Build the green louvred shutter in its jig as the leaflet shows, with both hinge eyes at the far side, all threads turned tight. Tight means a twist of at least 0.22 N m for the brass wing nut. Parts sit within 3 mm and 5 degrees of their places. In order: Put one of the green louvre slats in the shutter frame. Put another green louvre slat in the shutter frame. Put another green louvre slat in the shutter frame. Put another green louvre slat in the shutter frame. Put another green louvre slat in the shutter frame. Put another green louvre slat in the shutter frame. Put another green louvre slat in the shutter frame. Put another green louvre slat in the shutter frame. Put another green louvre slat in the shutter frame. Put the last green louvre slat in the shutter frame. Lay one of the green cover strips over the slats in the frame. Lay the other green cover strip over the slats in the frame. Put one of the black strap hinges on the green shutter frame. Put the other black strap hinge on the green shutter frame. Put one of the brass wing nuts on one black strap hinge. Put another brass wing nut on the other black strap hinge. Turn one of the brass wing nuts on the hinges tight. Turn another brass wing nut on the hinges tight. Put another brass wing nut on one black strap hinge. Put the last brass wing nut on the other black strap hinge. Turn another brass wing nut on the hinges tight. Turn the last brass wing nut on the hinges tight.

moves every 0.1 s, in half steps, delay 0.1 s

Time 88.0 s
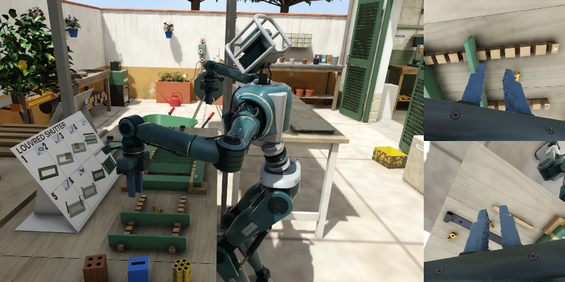C520 R495595688500600500570499428016e563565708 L440618460501600494529506596026e512575445

L482498450508458503500
L489498472504474500500
L493498488502488501500
hold
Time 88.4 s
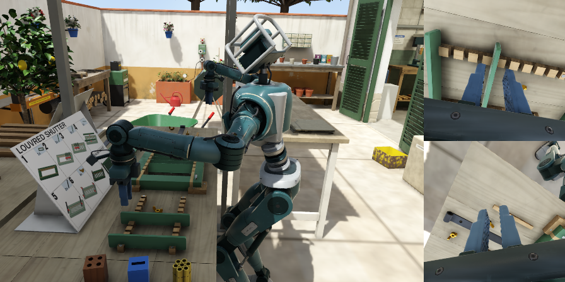C520 R495595688500600500570499428016e563565708 L436618451501600500502500600026e511574445

L500500500
hold
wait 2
L503508502500500500492
L510518504
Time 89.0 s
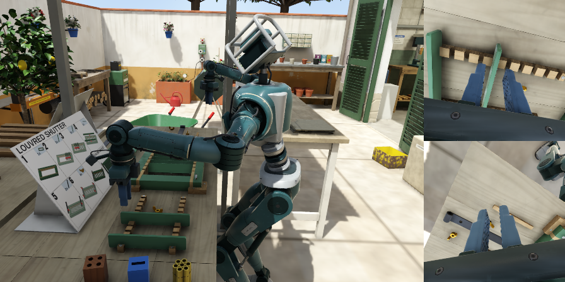C520 R495595688500600500570499428016e563565708 L436618450500600500501500600026e511574445

L514532504
L515540502
L512540503
L508536503
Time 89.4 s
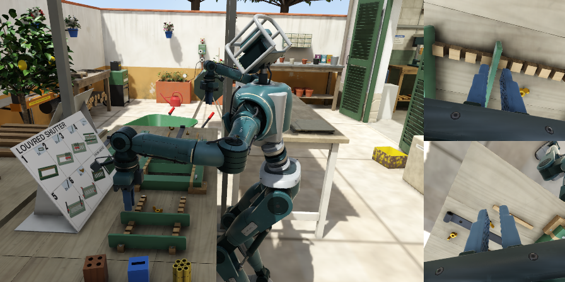C520 R495595688500600499570499428016e563565708 L438623451500600500501500600018e514576444

L504524500
L500512500
L500506500
hold
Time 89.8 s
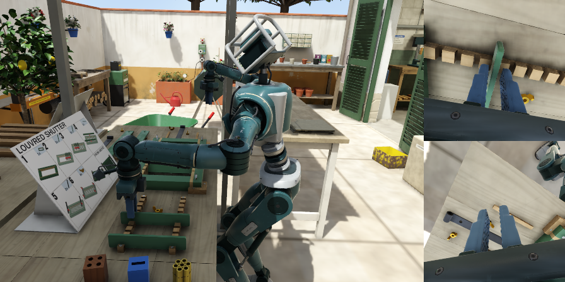C520 R495595688500600500570499428016e563565708 L440630451500600500501500600018e515577444

hold
L500498500498500499482
hold
L500500500500500500500
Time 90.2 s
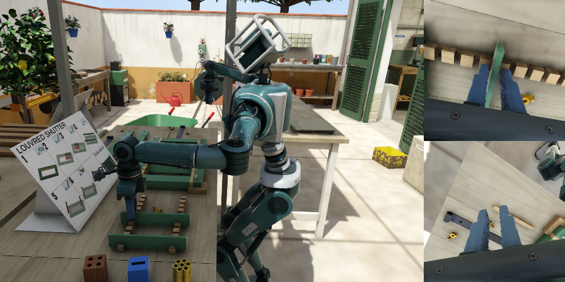C520 R495595688500600500570499428016e563565708 L440630451500600500501500600014e515577444

hold
hold
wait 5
L500494500
L500484500
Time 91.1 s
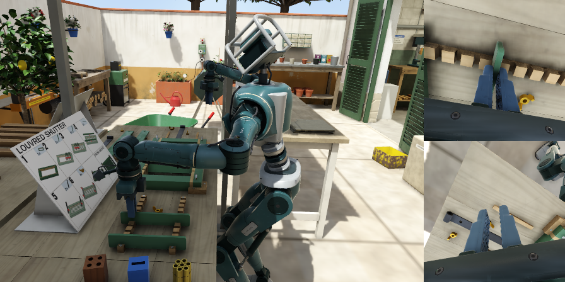C520 R495595688500600499570499428016e563565708 L440630451501600500501500600007e515576444

L501464503
L499448509497500501500
L498444529494500498500
L497446553489500498500
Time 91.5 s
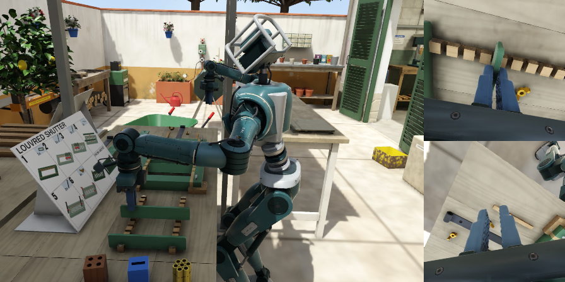C520 R495595688500600500570499428016e563565708 L440624452500600499501501600007e515576444

L497456579483500496500
L498468600480498494500
L499480610479498496500
L499486613479498496500e429452530
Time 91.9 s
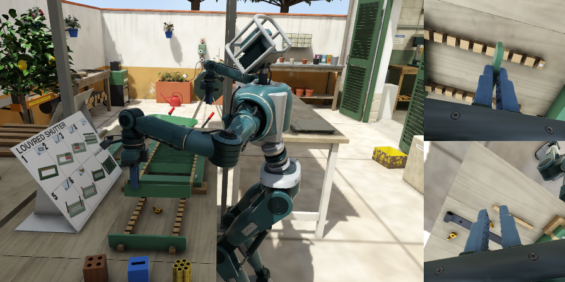C520 R495595688500600500570499428016e563565708 L440613469502599487500513599007e507571446

L498490615477498495500e417440542
L496494614476500497500e409436558
L497498617476500497500
L498498615479498496500
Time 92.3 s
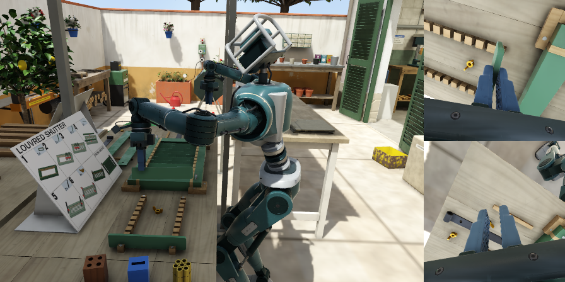C520 R495595688500600500570499428016e563565708 L439611491504596471500529596007e489558456

L496502614479498496500
L495506616478498498500
L495508616478498498500e425474630
L497512612478500498500e440470642
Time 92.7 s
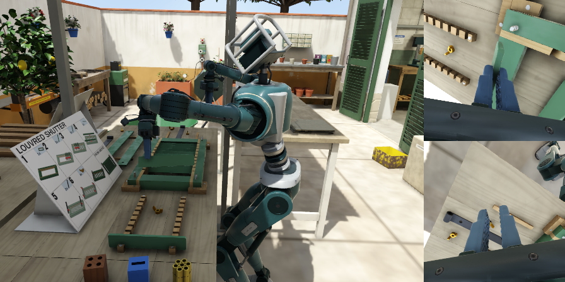C520 R495595688500600500570499428016e563565708 L439611517507589454500546589007e468550479

L498522608478500498500e454484644
L497528598482500498500e465508629
L499530573487500499500
L499526547491500499500
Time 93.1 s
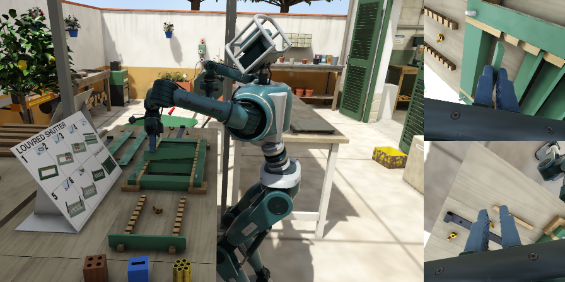C520 R495595688500600500570499428016e563565708 L439616544509578439500562579007e458547510

L498516522
hold
hold
hold
